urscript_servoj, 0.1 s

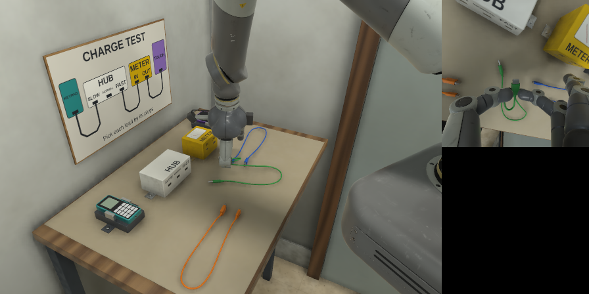R joints -41 50 -36 109 36 35 4, 591 82 66, 10 -8 -99, 80 -59 13, 8, tips 0 -16 158, 30 102 173, 0 14 161, -30 102 173. Torso joints 850. Base. Camera -57 481 591, 73 -42 -54, -51 -86 0
servoj([-0.7119, 0.8751, -0.6292, 1.9001, 0.6335, 0.6087, 0.0700])
rq_move(242)
set_thumb([0.000, -0.016, 0.158])
set_index([0.030, 0.102, 0.173])
set_middle([0.000, 0.014, 0.161])
set_ring([-0.030, 0.102, 0.173])
set_torso([0.850])
set_base([0.000, 0.000, 0.0000])

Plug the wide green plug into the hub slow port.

servoj([-0.7451, 0.8629, -0.6520, 1.9064, 0.6199, 0.6290, 0.1036])
rq_move(255)
set_thumb([0.000, -0.001, 0.149])
set_index([0.030, 0.099, 0.174])
set_middle([0.000, -0.011, 0.144])
set_ring([-0.030, 0.099, 0.174])
